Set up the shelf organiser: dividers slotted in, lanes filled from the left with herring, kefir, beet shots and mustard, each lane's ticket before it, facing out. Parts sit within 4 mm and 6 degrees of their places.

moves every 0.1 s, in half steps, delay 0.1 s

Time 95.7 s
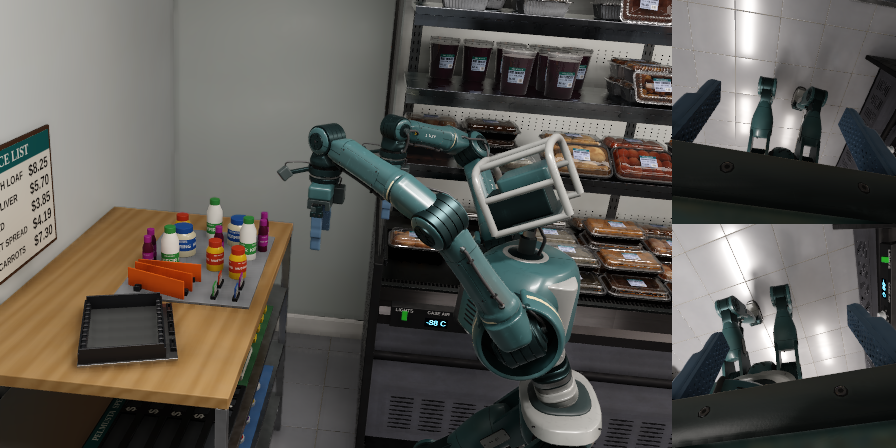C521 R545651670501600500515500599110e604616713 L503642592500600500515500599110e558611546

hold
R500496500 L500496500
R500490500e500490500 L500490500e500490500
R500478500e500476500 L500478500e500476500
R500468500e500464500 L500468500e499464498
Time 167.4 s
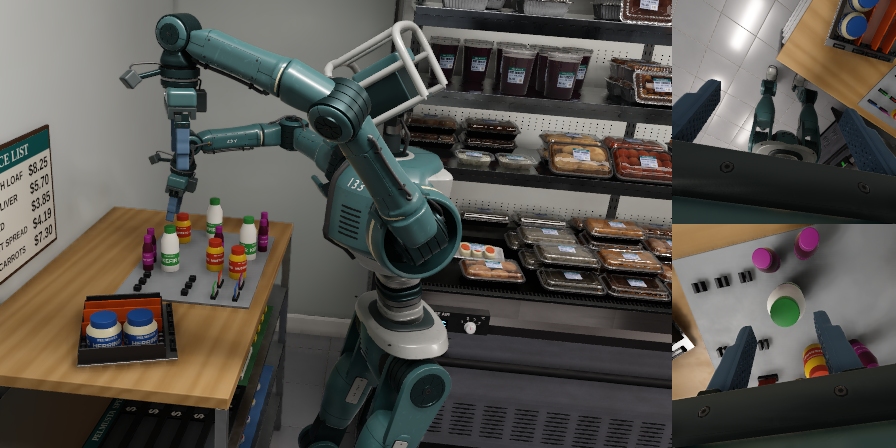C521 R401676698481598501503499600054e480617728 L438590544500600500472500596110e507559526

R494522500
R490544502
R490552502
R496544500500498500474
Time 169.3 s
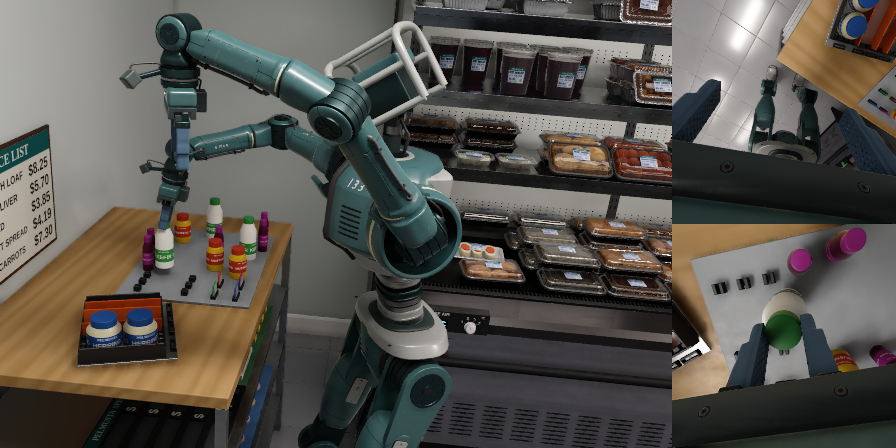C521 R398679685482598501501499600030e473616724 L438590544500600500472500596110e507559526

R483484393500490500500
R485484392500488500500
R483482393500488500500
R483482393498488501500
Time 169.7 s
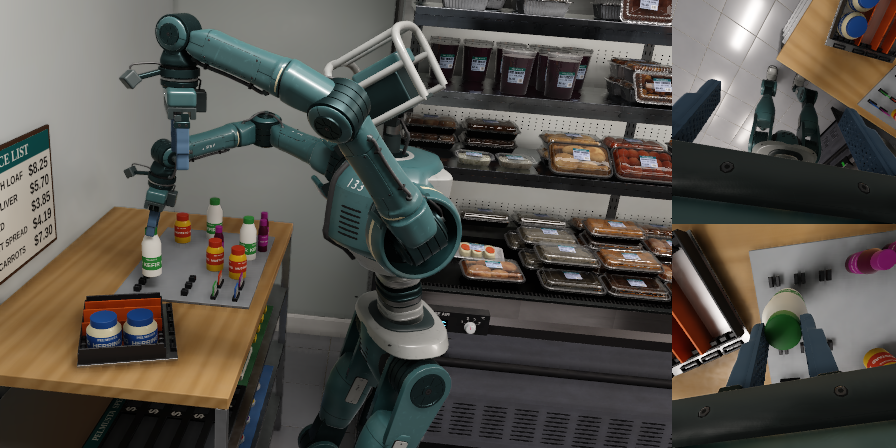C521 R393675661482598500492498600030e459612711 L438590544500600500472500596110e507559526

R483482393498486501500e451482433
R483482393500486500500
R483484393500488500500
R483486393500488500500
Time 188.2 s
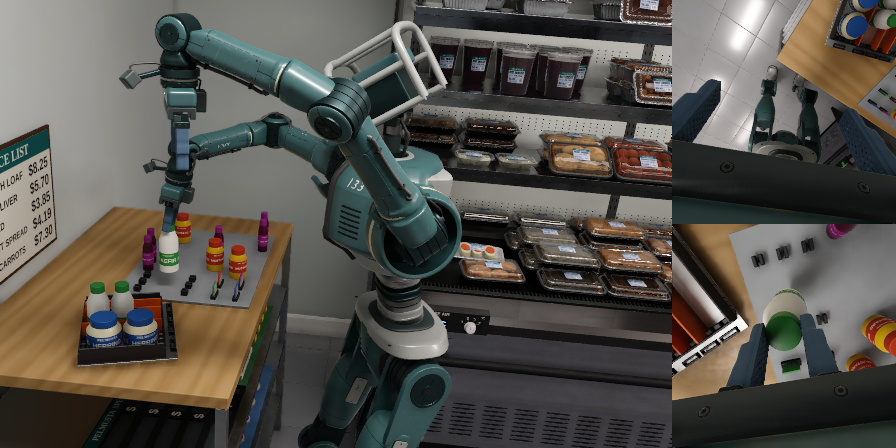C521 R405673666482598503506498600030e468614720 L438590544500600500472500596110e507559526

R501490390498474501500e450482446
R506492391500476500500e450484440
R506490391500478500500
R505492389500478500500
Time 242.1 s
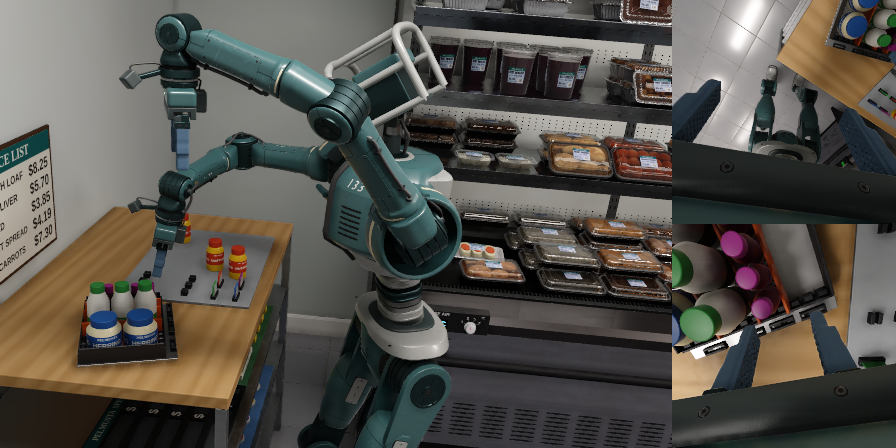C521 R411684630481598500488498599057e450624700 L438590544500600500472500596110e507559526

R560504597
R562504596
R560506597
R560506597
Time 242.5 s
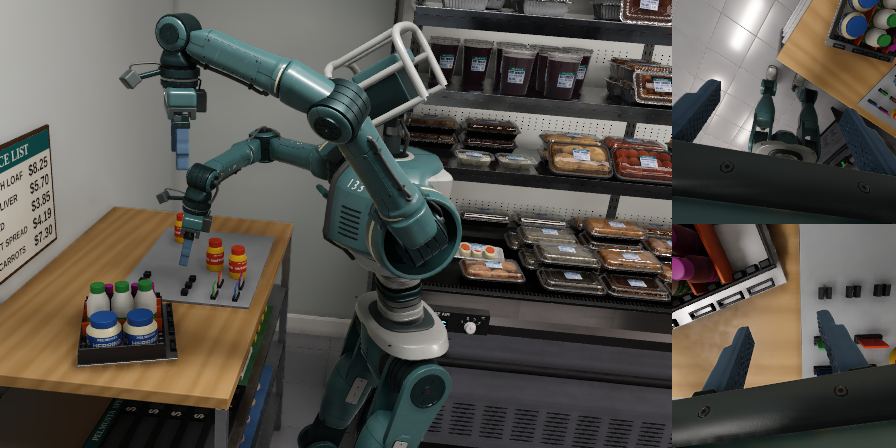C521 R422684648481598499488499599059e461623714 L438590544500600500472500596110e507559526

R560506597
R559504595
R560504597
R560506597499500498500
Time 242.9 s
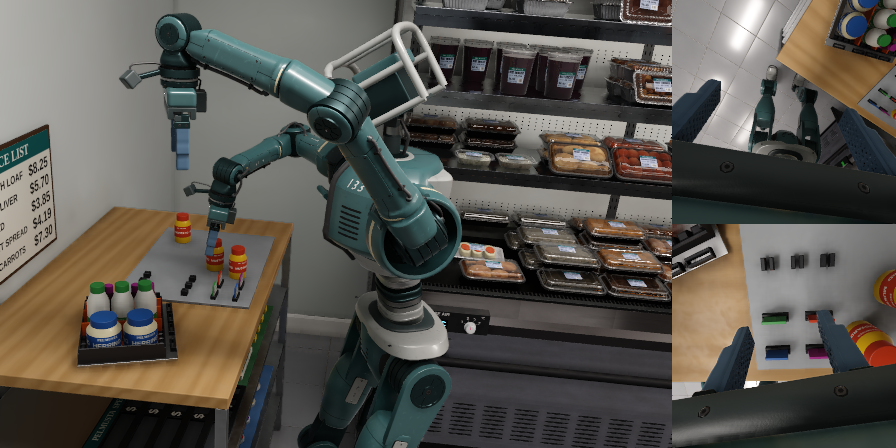C521 R436685670482598499488499599059e489621732 L438590544500600500472500596110e507559526

R559506595
R556506592500500500500e624488524
R549504578
R538502562
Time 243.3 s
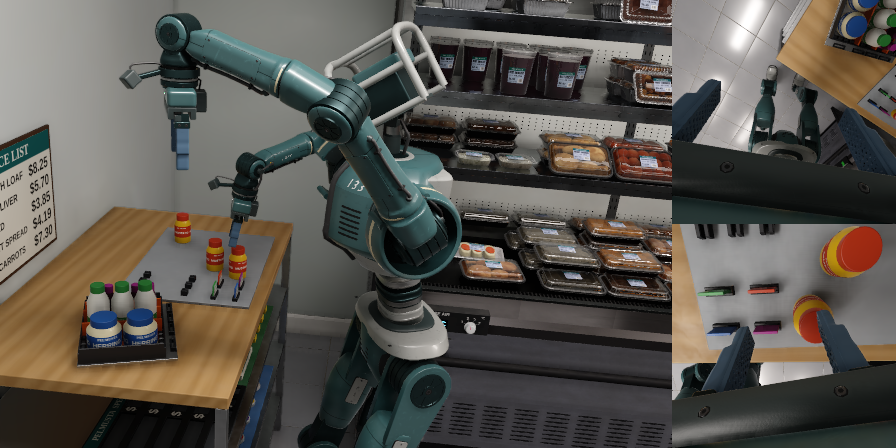C521 R446686687482598498488499599059e509619737 L438590544500600500472500596110e507559526

R522502536
hold
hold
hold
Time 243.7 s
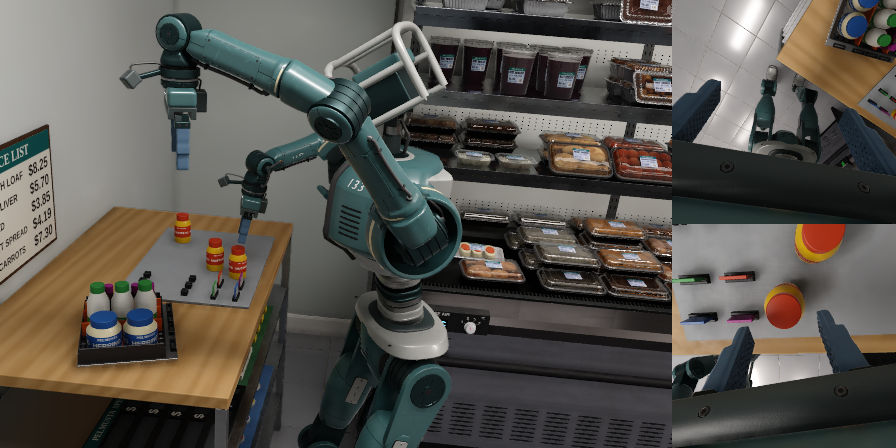C521 R450687693482598498488500599059e520617737 L438590544500600500472500596110e507559526

R494522500
R487542499
R489550498
R494544500500500500472
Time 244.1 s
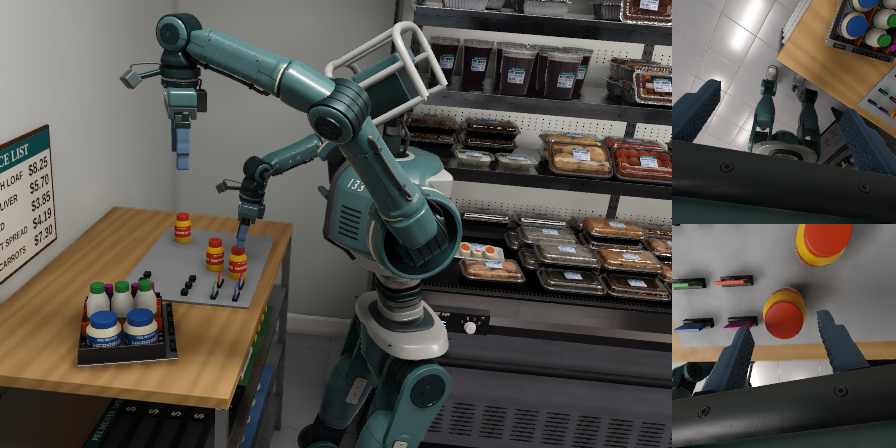C521 R448692693482598498488499599059e517617737 L438590544500600500472500596110e507559526

R498528501
R500514500
hold
hold
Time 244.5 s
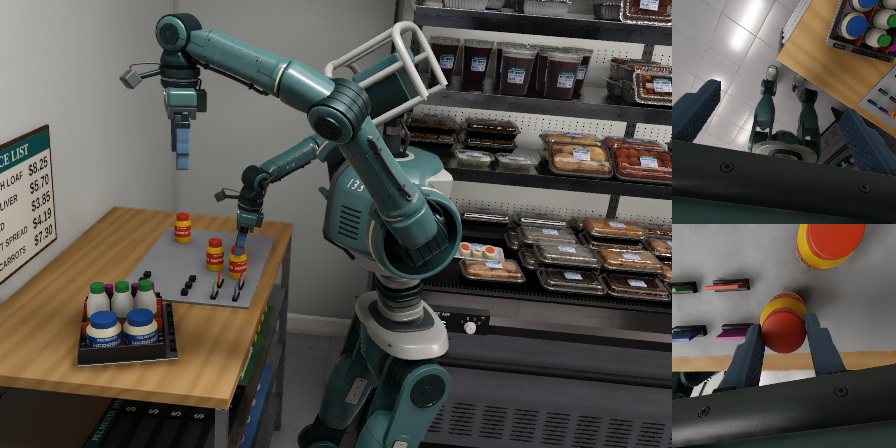C521 R448697693482598499488499599037e514617737 L438590544500600500472500596110e507559526

R495478493
R486456486500500500494
R471436475e478512500
R458430462500498500500
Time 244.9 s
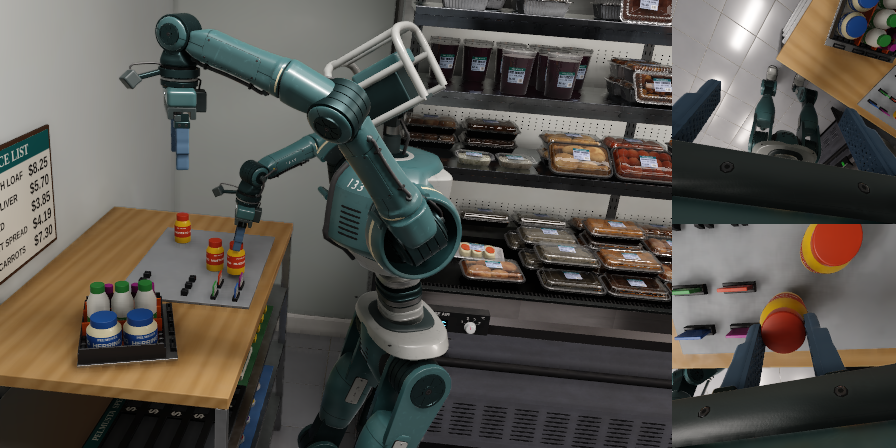C521 R446692692482598499488499599037e514617737 L438590544500600500472500596110e507559526

R441446445
R428470433500496500500
R420488423498494501500
R417494422499494503500
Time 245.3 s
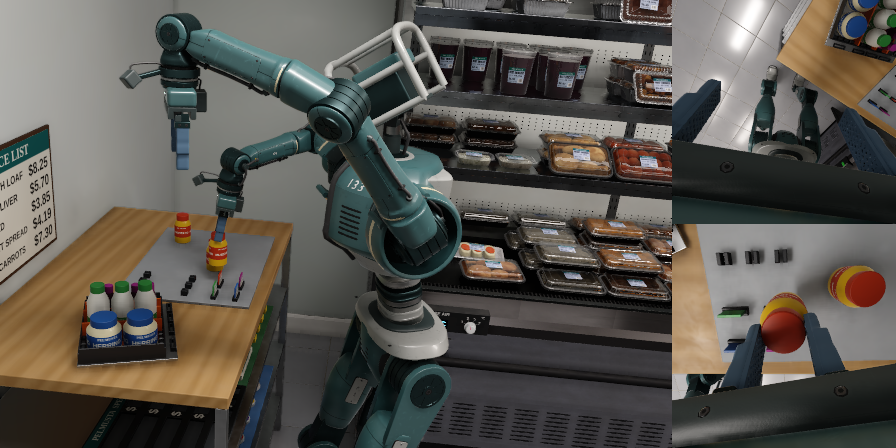C521 R431682678483598498485499599037e492620733 L438590544500600500472500596110e507559526

R419496421501494502500
R419496421500494500500
R417494420498494501500e404502438
R417496422499494503500e413498432
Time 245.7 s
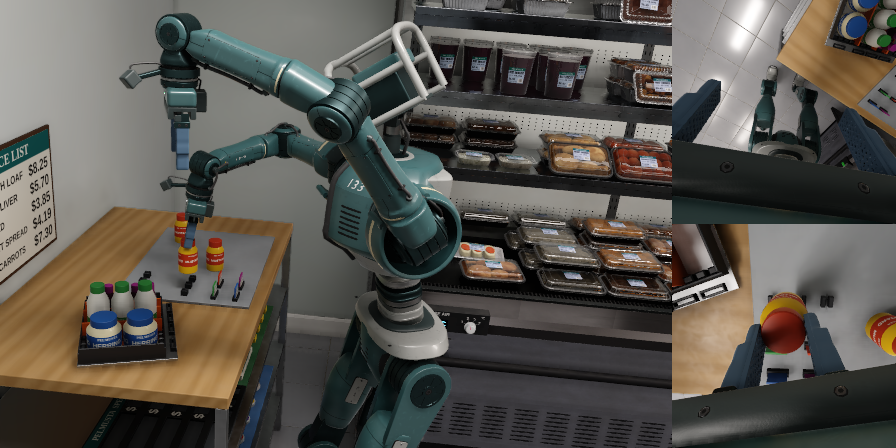C521 R416682663483598497481499598037e475622725 L438590544500600500472500596110e507559526

R417494422501492502500e419500428
R420496423500492500500e426504423
R417496422500494500500e433502418
R417496422501494502500e436498409
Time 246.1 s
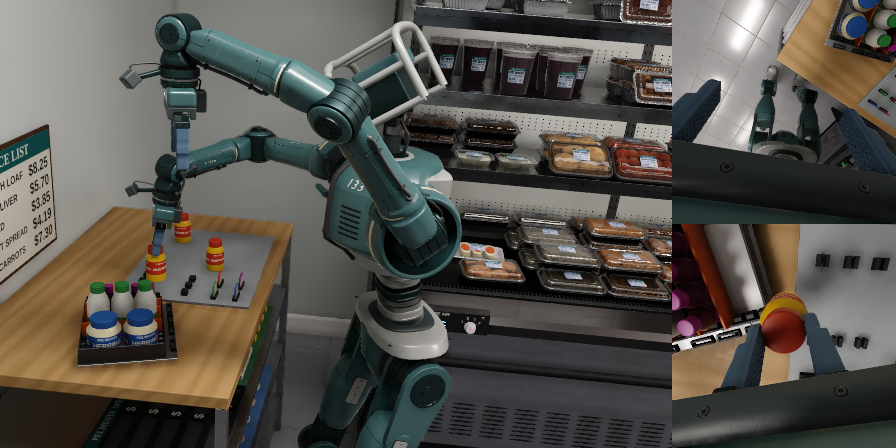C521 R399682647483598496476499597037e458622710 L438590544500600500472500596110e507559526

R418494424
R421494427499496503500
R431494436
R446496452
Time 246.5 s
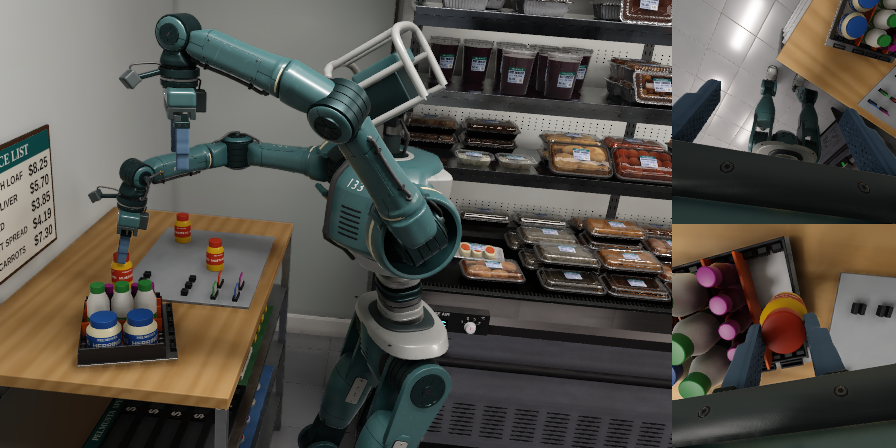C521 R383682631483598496473499596037e445623690 L438590544500600500472500596110e507559526

R469496473
hold
hold
hold
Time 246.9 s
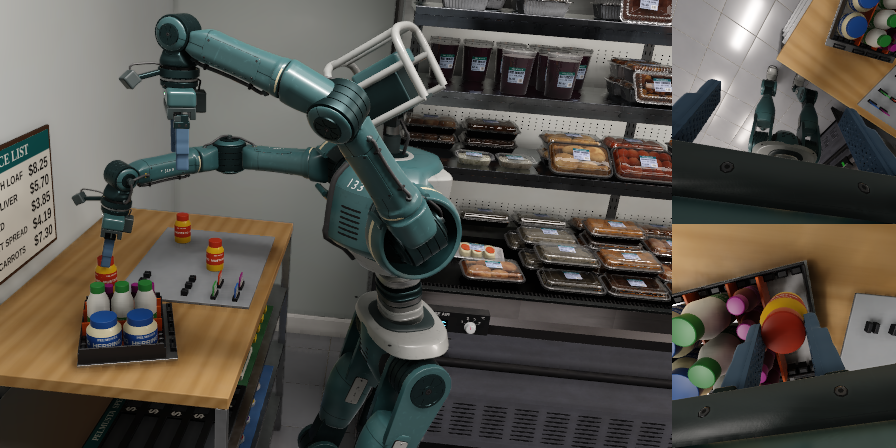C521 R377681626482598496473499596037e442623680 L438590544500600500472500596110e507559526

hold
hold
R489518498
R479540495
R481558494
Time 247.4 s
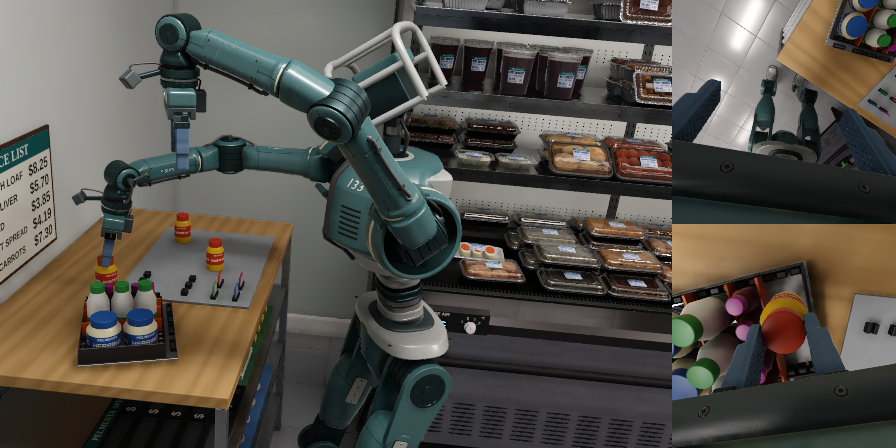C521 R376682626482598496473499596037e442623679 L438590544500600500472500596110e507559526

R488560496
R497550499
R500536500
R500520500
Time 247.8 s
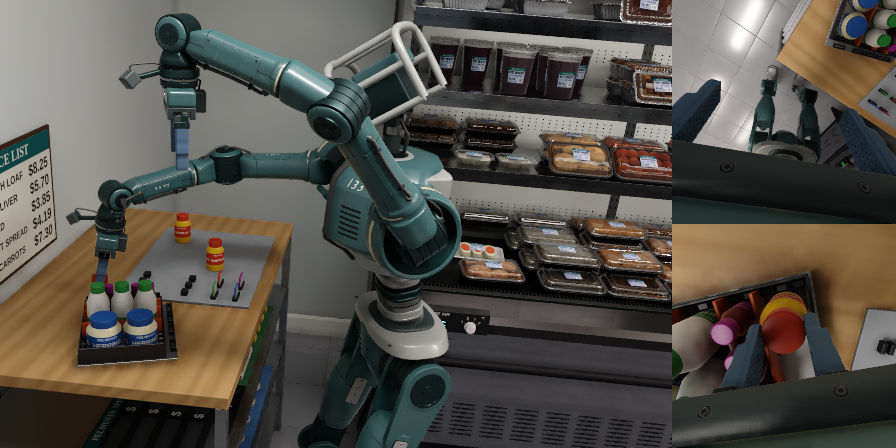C521 R373695626482598496473499596037e441630675 L438590544500600500472500596110e507559526

R500510500500498500510
R500502500500498500508
hold
hold
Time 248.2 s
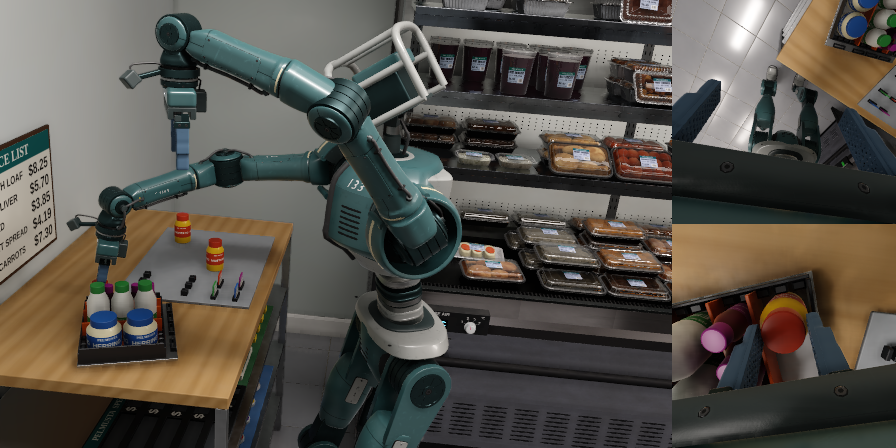C521 R373697626482598496472499596045e441631674 L438590544500600500472500596110e507559526

hold
hold
R504472505
R509446512500500500515
R521442528500502500500
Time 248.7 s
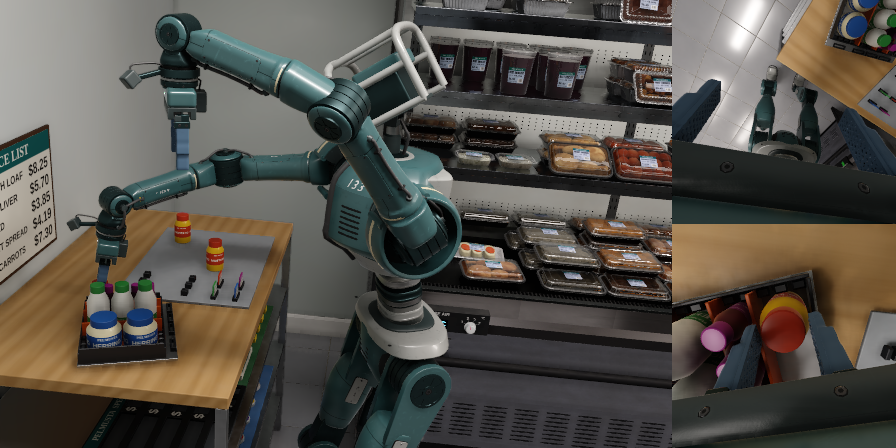C521 R374696626482598496472499596045e441630675 L438590544500600500472500596110e507559526

R537462548
R550480571502506499500
R562492586500508500500
R569500592500510500500
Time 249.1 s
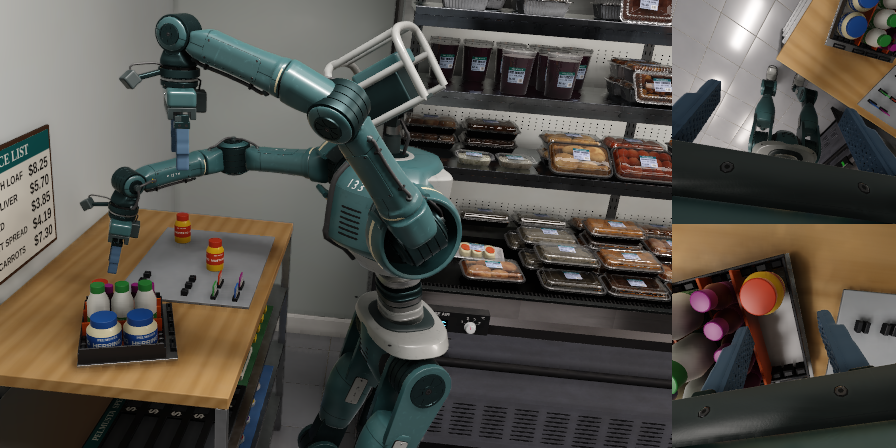C521 R380687635481598496474499597060e445625688 L438590544500600500472500596110e507559526

R569502592499510498500
R569502592501512497500
R567502592499514498500
R569502592500514500500
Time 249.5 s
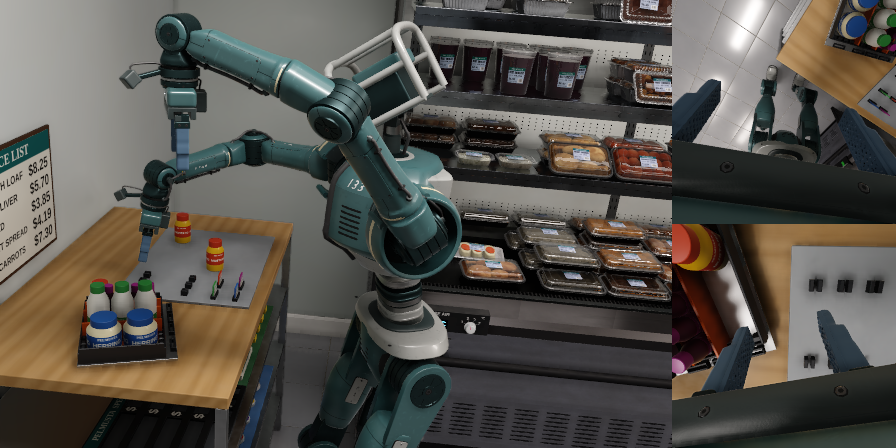C521 R395687654481598498482499598060e457624709 L438590544500600500472500596110e507559526

R569502592500514500500
R568500590499514498500
R567502592501514497500
R567502592501512497500
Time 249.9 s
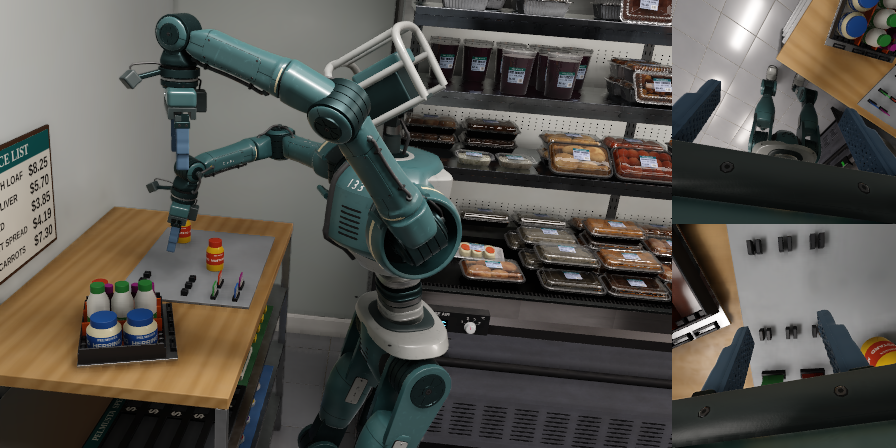C521 R409687673481598499492499600060e474623724 L438590544500600500472500596110e507559526

R566500590500510500500
R566500590500510500500
R565502587500508500500
R555502573499506498500e583494522
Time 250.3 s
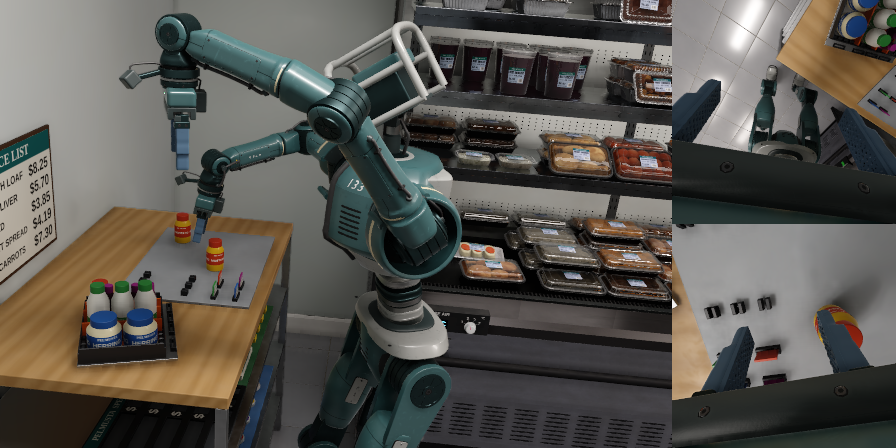C521 R425687694481598501501499600060e499619735 L438590544500600500472500596110e507559526

R545500558
R525500533
hold
hold
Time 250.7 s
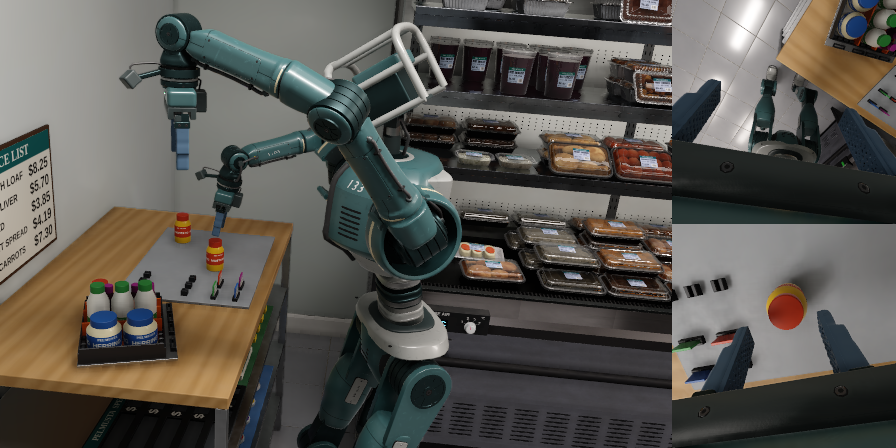C521 R433687704482598501503500600060e508619737 L438590544500600500472500596110e507560526

hold
hold
R492520501
R487542500
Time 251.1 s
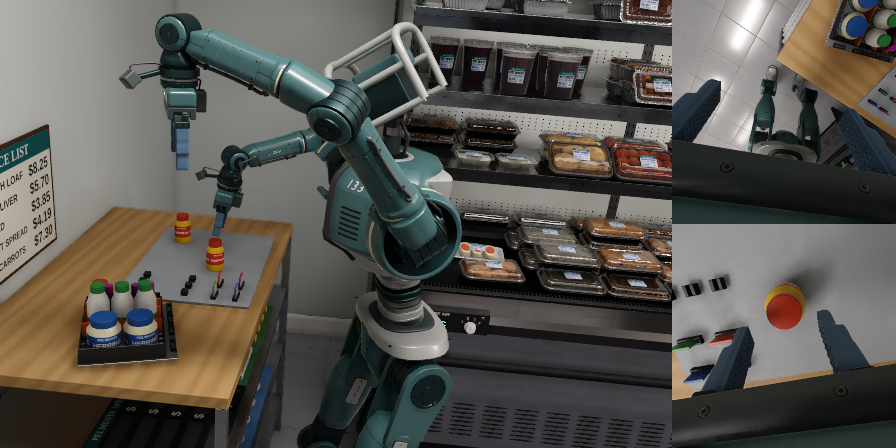C521 R432687704482598501502500600060e508619737 L438590544500600500472500596110e507560526

R490552502
R496544501501500502472
R500526500
R500512500
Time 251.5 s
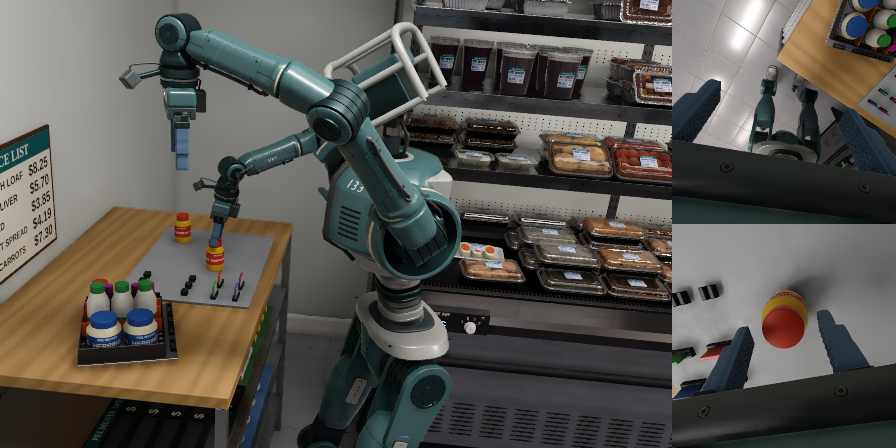C521 R431696704482598501502499600059e505619736 L438590544500600500472500596110e507560526

hold
hold
R500500500
hold
R500500500500500500494
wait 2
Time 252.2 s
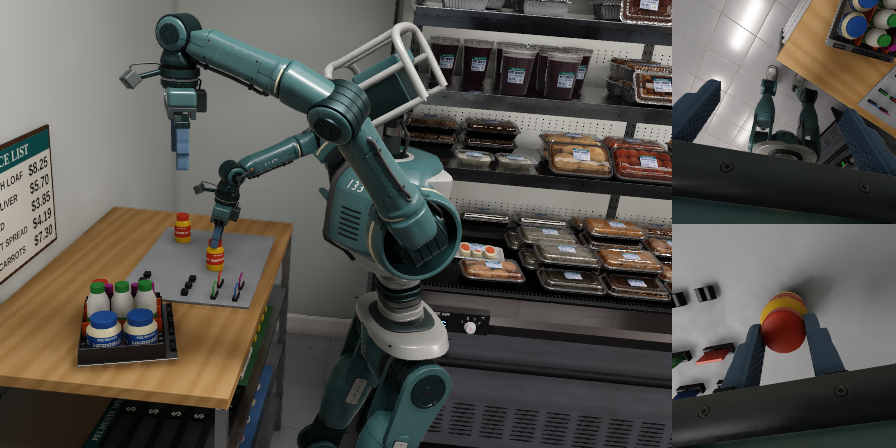C521 R431697704481598501503499600037e504619736 L438590544500600500472500596110e507560526

R495482491
R487466477
R473460450500498500500
R462464429500496500500
R453474415500492500500
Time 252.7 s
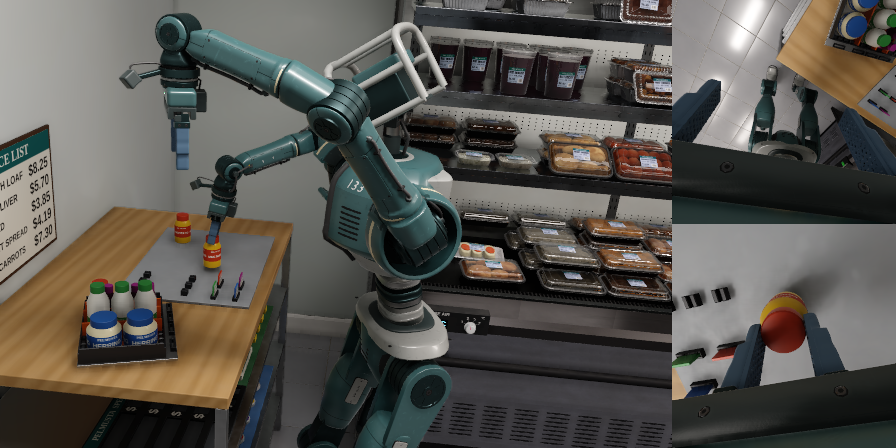C521 R427692698482598501502499600037e497620735 L438590544500600500472500596110e507560526

R449480410500490500500
R448484406500488500500
R450484406499486503500e412502458
R450484406499484503500
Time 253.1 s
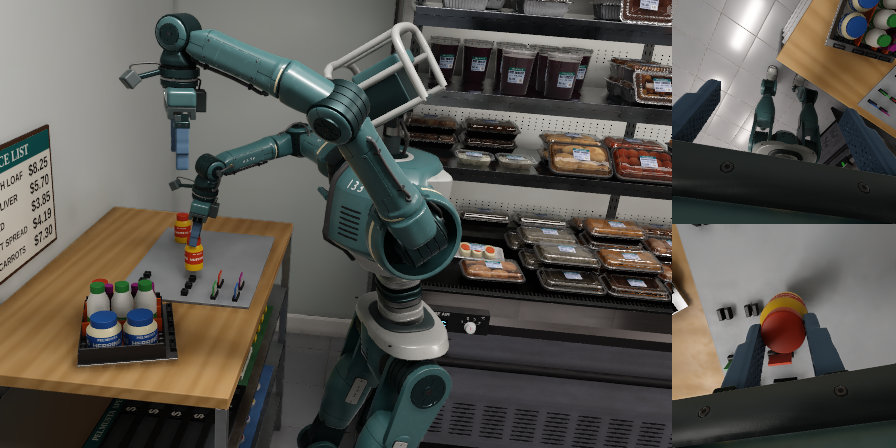C521 R418688681482598500495499600037e484623730 L438590544500600500472500596110e507560526

R450484408499484503500
R450486408500486500500
R448484406500486500500
R450484406500486500500
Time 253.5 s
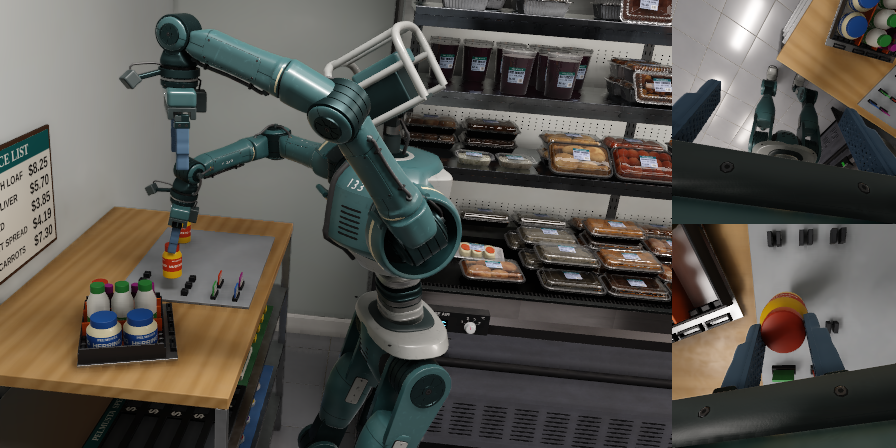C521 R407686662482598498485499599037e467623719 L438590544500600500472500596110e507559526

R450484408499486503500
R450484408499488503500
R452486411500492500500
R458488424500496500500
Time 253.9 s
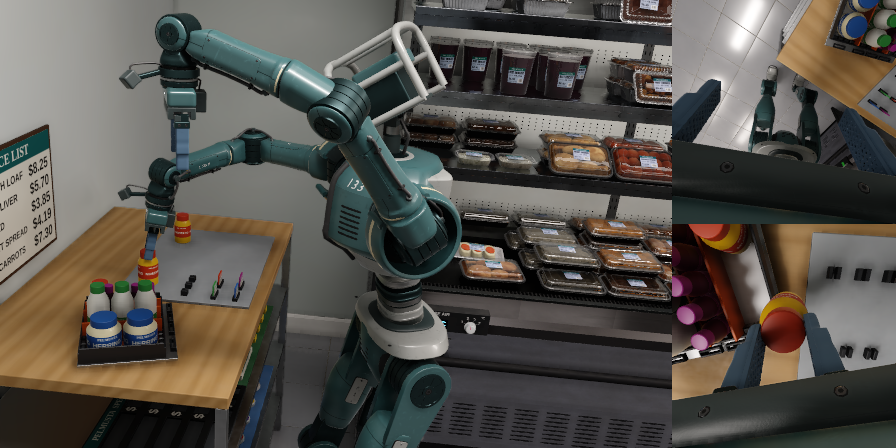C521 R396683643481598496475499597037e453623704 L438590544500600500472500596110e507559526

R469490441
R484492468499498503500
hold
hold
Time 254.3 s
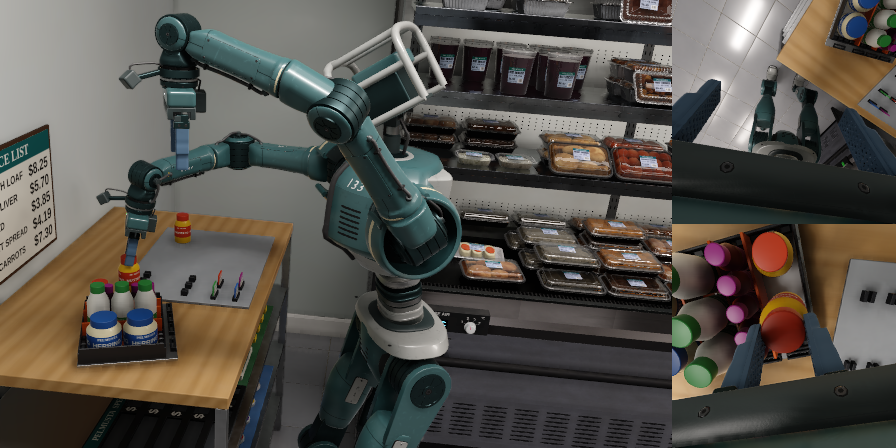C521 R389682630481598496473499596037e446623691 L438590544500600500472500596110e507559526

R501498502
R498502501
R490518497
R483538496
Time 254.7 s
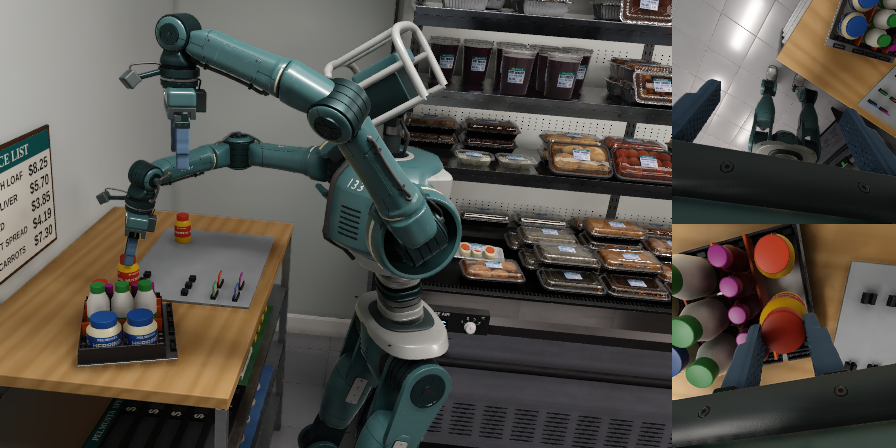C521 R389682630481598496473499596037e446623691 L438590544500600500472500596110e507559526

R483556496
R488560496
R496552500
R500536500e498508494
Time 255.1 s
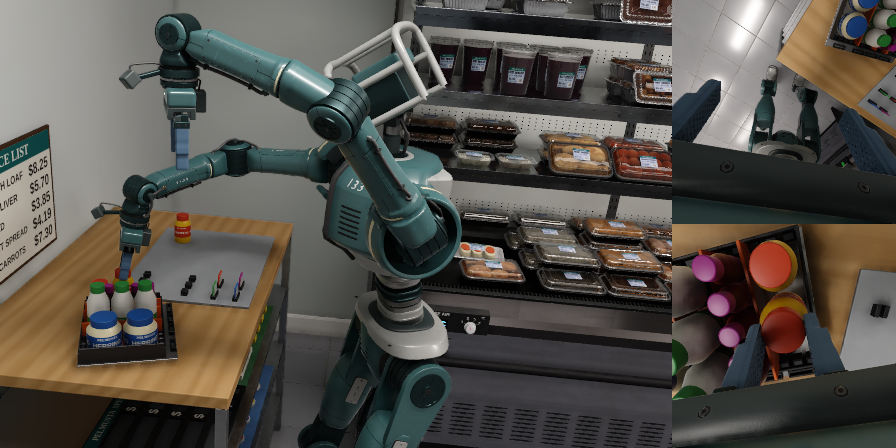C521 R386692629481598496473499596037e445628688 L438590544500600500472500596110e507559526

R502518499
R500508500500500500510
R500502500500500500508
hold
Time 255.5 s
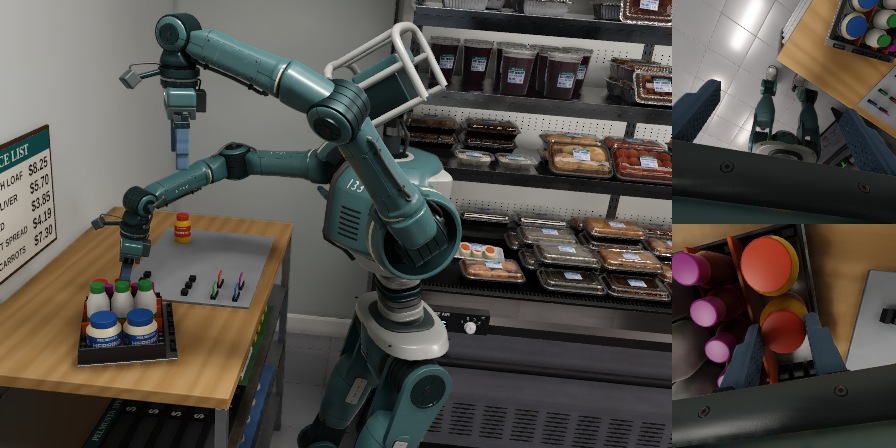C521 R386697629481598496473499596043e445629687 L438590544500600500472500596110e507559526

hold
hold
hold
R500470506
R501444515500500500515
